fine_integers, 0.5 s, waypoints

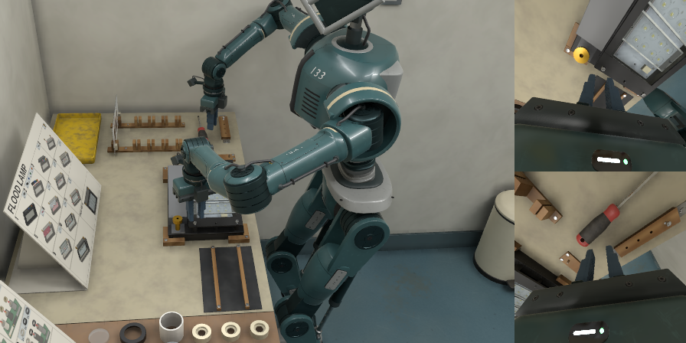R 341 -391 75, 1 -1 -100, -42 -91 1, 22. L 414 103 97, 0 1 -100, -93 -36 0, 19. Base. Camera 462 1297 1124, -14 -80 -59, -99 12 7
34112,-39077,7453,30622,-6661,161,2186,41418,10305,9744,-25840,17762,48,1935,0,0,0

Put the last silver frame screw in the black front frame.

28786,-52143,5996,31291,-145,160,2186,41330,9094,9474,-25514,18149,-59,1935,-11,1,0
